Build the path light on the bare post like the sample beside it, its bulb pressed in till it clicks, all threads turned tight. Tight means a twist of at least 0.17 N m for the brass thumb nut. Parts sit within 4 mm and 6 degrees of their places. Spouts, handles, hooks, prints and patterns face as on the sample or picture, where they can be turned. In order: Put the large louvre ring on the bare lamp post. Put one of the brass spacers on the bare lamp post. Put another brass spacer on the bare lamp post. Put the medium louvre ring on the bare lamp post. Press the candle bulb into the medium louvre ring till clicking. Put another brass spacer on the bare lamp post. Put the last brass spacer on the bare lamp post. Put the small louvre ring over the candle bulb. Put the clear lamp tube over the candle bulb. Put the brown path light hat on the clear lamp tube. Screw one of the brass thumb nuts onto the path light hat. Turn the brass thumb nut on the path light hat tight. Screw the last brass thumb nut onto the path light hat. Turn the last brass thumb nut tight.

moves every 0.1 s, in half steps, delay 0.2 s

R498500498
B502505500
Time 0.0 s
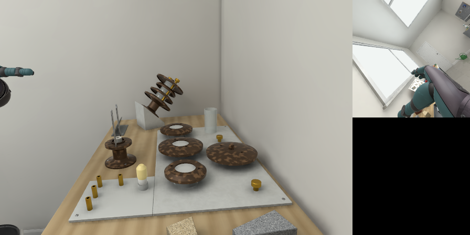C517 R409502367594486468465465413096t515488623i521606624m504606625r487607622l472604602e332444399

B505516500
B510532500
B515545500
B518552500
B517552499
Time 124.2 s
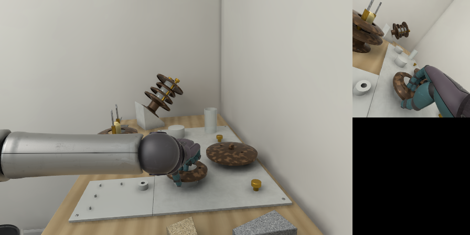C517 R497577391512590541526457586029t515509626i520554624m505553623r490540566l479539560e401532328

R477438513500512498500
R459430527502524498500
R440426539502532498500
R425426550504540498500
R419426553504542498500
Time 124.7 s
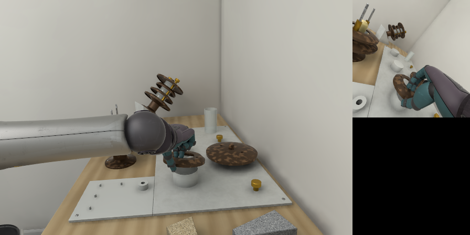C517 R492565394517590540535457583026t516511626i521553624m505553623r490540566l479539560e394526317

R421432553504540498500
R427438550504538498500e468340481
R435444547504534498500
R440450545504530498500
R444452540504528498500
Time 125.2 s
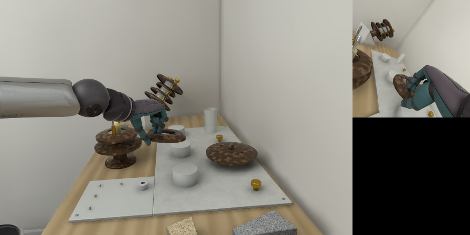C517 R477551405530589534557455568026t516511626i521553624m505553623r490540566l479539560e385496309

R444452538502528498500e476282633
R440444543502534498500e463302659
R435440547500538498500e446324675
R427438552500542496500e430346687
R421438555500544496500e415374686
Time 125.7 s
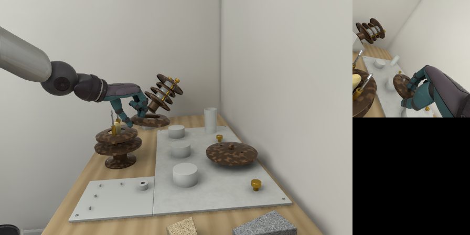C517 R465541414538588528571453553026t516511626i521553624m505553623r490540566l479539560e379451336

R418440557502546496500e406402669
R416446559502546496500e405430643
R410460564500546496500e422456613
R409474566500544496500e447476586
R412492564500540498500
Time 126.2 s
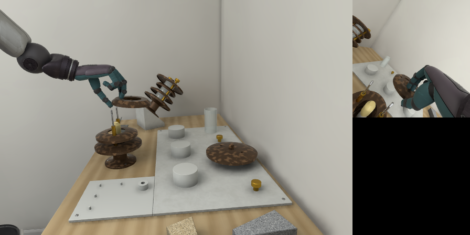C517 R448529426548587514583450526026t516511626i521553624m505553623r490540566l479539560e360430370

R421504555498534500500
R444518538498524500500
R464524524
R483520510500506500500
hold
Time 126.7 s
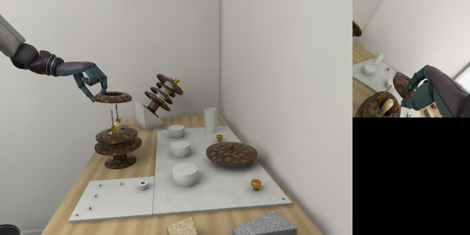C517 R434530436551586502586449507026t516511626i521553624m505553623r490540566l479539560e360430381

hold
R498498500
hold
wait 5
R500506498500496496500
R500514496499490492500
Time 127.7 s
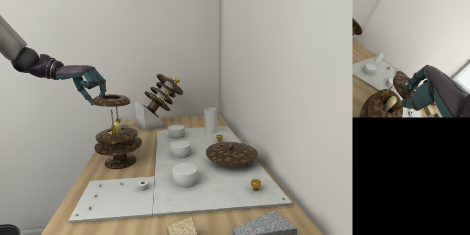C517 R433532436551586501586449506026t516511626i521553624m505553623r490540566l479539560e362431382

R499528494501484488500
R497534492502480486500
R497532492502480486500
R495526494503484490500
R496520496501490494500
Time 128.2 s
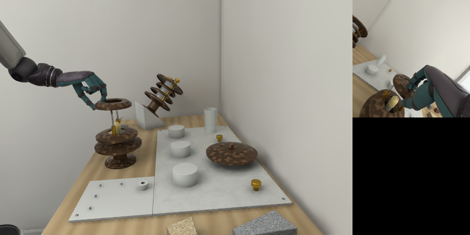C517 R434537436557582508581443515026t516511626i521553624m505553623r490540566l479539560e369434383

R496516498
R498514498
R498512498
R498508498
hold
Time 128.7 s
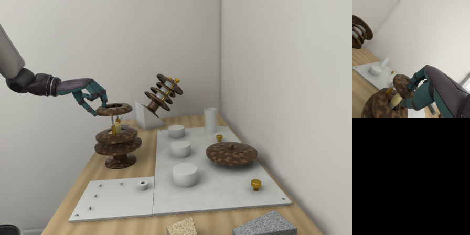C517 R434541436558581510578441518026t516511626i521553624m505553623r490540566l479539560e374437384

hold
hold
R498512498
R498526498
R498546498
R498554500
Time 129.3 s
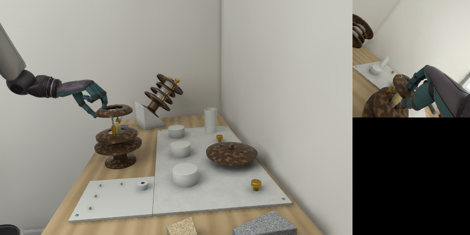C517 R434543436558581510579441518026t516511626i521553624m505553623r490540566l479539560e377439385

R498550498
R498538498
R496520498
hold
hold
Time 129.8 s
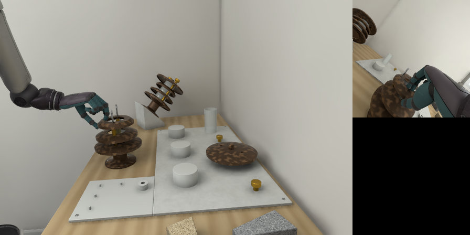C517 R434553436558581511579441518026t516511626i521553624m505553623r490540566l479539560e386447389

hold
hold
Rt496485498i500504500m500504500
Rt496489499i499504500m501504500
Rt495485498m501504500
Rt497490499i500504501m500505501
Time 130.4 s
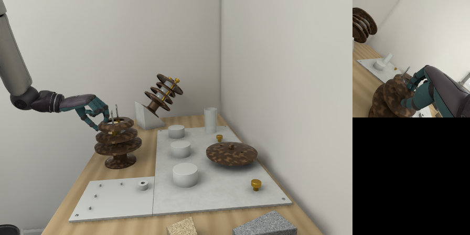C517 R433553436558580511578441518032t515507626i520554624m505554623r490540566l479539560e387447389

Rt498492499m499503501
Rt499491497
Rt499492497m499500501
Rt499495498i501500500m499500501
Rt499500500
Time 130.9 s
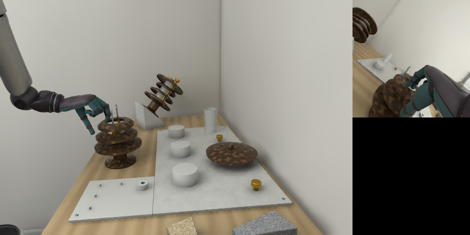C517 R433553436558581510579441518053t511490623i520559625m505559624r490540566l479539560e387447389

Rt500502501
hold
hold
Ri500500501
hold
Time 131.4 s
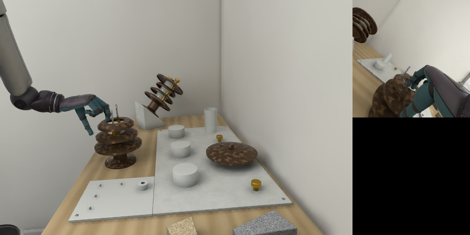C517 R433553436558581510579441518055t510489623i521559625m504559625r490540566l479539560e387447389

R498494498
R498492498
R498492498
hold
hold
hold
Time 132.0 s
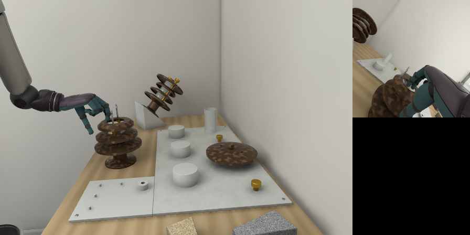C517 R433553436558581510579441518055t510489623i521559626m504559625r490540566l479539560e386446388

R498494500
R498482498e502486498
R498466498e502470498
R498450498e502454498
R498438500e494442497
R498436500e492440497
R498440498e494442499
